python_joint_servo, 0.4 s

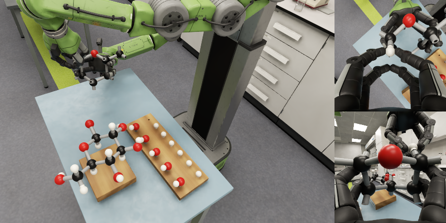R joints 10 -4 3 82 144 -80 5, 542 -77 204, 58 70 41, 79 -62 -6, 93, tips 18 -57 146, 18 53 146, -18 53 146, -18 -51 146. L joints -20 53 27 27 144 147 103, 596 -90 248, -23 -30 -92, -70 71 -6, 15, tips 18 15 146, 18 -16 146, -18 -6 143, -18 6 143. Torso joints 733. Base. Camera 781 573 716, -47 -50 -73, -78 62 8
right.servo_j([0.172, -0.069, 0.057, 1.432, 2.511, -1.391, 0.081])
right.gripper.move(0.093)
right.move_thumb(0.018, -0.057, 0.146)
right.move_index(0.018, 0.053, 0.146)
right.move_middle(-0.018, 0.053, 0.146)
right.move_ring(-0.018, -0.051, 0.146)
left.servo_j([-0.354, 0.933, 0.471, 0.465, 2.509, 2.566, 1.791])
left.gripper.move(0.015)
left.move_thumb(0.018, 0.015, 0.146)
left.move_index(0.018, -0.016, 0.146)
left.move_middle(-0.018, -0.006, 0.143)
left.move_ring(-0.018, 0.006, 0.143)
torso.move(0.733)
base.move(0.000, 0.000, 0.000)

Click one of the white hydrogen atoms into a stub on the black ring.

right.servo_j([0.172, -0.069, 0.058, 1.433, 2.510, -1.391, 0.081])
right.gripper.move(0.078)
right.move_thumb(0.019, -0.022, 0.145)
right.move_index(0.014, 0.002, 0.138)
right.move_middle(-0.022, 0.001, 0.138)
right.move_ring(-0.022, -0.005, 0.139)
left.servo_j([-0.357, 0.927, 0.470, 0.471, 2.512, 2.562, 1.795])
left.gripper.move(0.000)
left.move_thumb(0.018, -0.009, 0.133)
left.move_index(0.018, 0.018, 0.127)
left.move_middle(-0.018, 0.017, 0.128)
left.move_ring(-0.018, -0.017, 0.128)
